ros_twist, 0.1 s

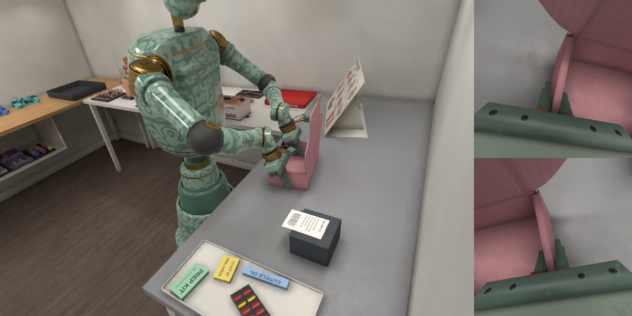R 476 -120 19, 43 -1 -90, -2 -100 1, 9. L 480 105 19, 44 0 -90, -1 -100 -1, 10. Base. Camera 690 -937 671, -39 76 -52, 92 38 -13

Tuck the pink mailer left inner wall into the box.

right_twist: {linear: {x: 0.000, y: 0.000, z: 0.000}, angular: {x: 0.00, y: 0.00, z: 0.00}}
right_gripper: {position: 0.000}
left_twist: {linear: {x: 0.003, y: -0.001, z: -0.005}, angular: {x: 0.00, y: 0.00, z: 0.00}}
left_gripper: {position: 0.007}
cmd_vel: {linear: {x: 0.000, y: 0.000}, angular: {z: 0.00}}
